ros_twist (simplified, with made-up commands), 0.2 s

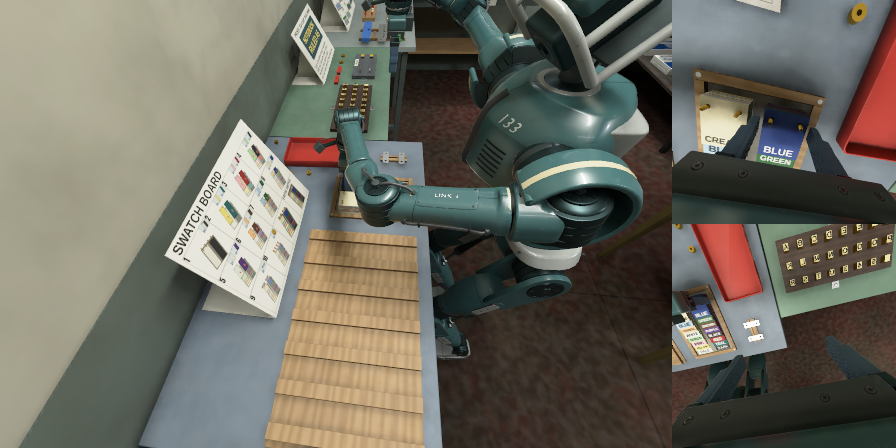R 333 -377 1088, 0 0 -100, -1 -100 0, 110. L 442 -112 839, 0 1 -100, -1 -100 -1, 66. Base. Camera 361 584 1515, 12 -60 -79, -99 -13 -5

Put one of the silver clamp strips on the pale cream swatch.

right_twist: {linear: {x: 0.000, y: 0.000, z: 0.000}, angular: {x: 0.00, y: 0.00, z: 0.00}}
right_gripper: {position: 0.110}
left_twist: {linear: {x: 0.000, y: 0.000, z: 0.068}, angular: {x: 0.00, y: 0.00, z: 0.00}}
left_gripper: {position: 0.072}
cmd_vel: {linear: {x: 0.000, y: 0.000}, angular: {z: 0.00}}
